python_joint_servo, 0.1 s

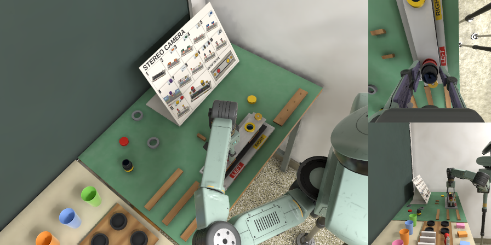R joints -59 110 67 133 60 92 -141, 529 -75 927, 0 0 -100, -89 45 0, 45. Torso joints 588. Base. Camera 323 447 2007, 30 -45 -84, -91 -40 -11
arm.servo_j([-1.035, 1.921, 1.175, 2.317, 1.051, 1.603, -2.468])
arm.gripper.move(0.045)
torso.move(0.588)
base.move(0.000, 0.000, 0.000)

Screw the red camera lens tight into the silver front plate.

arm.servo_j([-1.043, 1.940, 1.180, 2.317, 1.043, 1.585, -2.589])
arm.gripper.move(0.026)
